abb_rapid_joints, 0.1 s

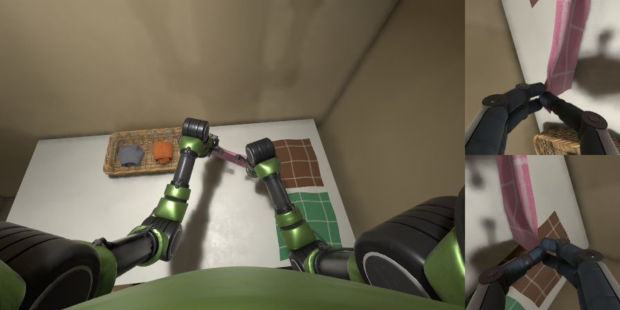R joints -20 -6 111 3 -106 44, 482 -134 959, 58 -23 -78, 71 -33 62, 0, tips 0 -5 143, 12 6 145, -12 6 145. L joints -17 8 95 1 -105 -10, 570 55 958, 55 -29 -78, -71 34 -62, 0, tips 0 6 143, 12 -5 145, -12 -6 144. Torso joints 757. Base. Head -3 62. Camera 97 -4 1744, 47 -2 -88, -5 -100 0
T_ROB_R: MoveAbsJ [-19.5,-5.5,111.2,2.5,-105.6,44.0], vmax, fine, tool0;
T_ROB_R: g_MoveTo 0.0;
T_ROB_R: Set_thumb [0.0,-5.0,142.5];
T_ROB_R: Set_index [11.5,6.0,145.1];
T_ROB_R: Set_middle [-11.5,5.8,144.8];
T_ROB_L: MoveAbsJ [-16.5,8.5,95.0,1.1,-105.3,-9.6], vmax, fine, tool0;
T_ROB_L: g_MoveTo 0.0;
T_ROB_L: Set_thumb [0.0,5.7,142.6];
T_ROB_L: Set_index [11.5,-5.2,144.8];
T_ROB_L: Set_middle [-11.5,-5.8,144.5];
Set_torso [757.5];
Set_base [0.0,0.0,0.0];
Set_head [-3.0,62.0];

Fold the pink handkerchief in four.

T_ROB_R: MoveAbsJ [-21.2,-5.8,111.4,3.5,-105.9,52.9], vmax, fine, tool0;
T_ROB_R: Set_thumb [0.0,4.2,138.1];
T_ROB_R: Set_index [11.5,-2.2,141.8];
T_ROB_R: Set_middle [-11.5,-1.6,141.6];
T_ROB_L: MoveAbsJ [-16.3,11.6,91.2,0.5,-105.9,-16.9], vmax, fine, tool0;
T_ROB_L: g_MoveTo 0.1;
T_ROB_L: Set_thumb [0.0,-3.0,138.2];
T_ROB_L: Set_index [11.5,2.2,141.6];
T_ROB_L: Set_middle [-11.5,1.8,141.2];
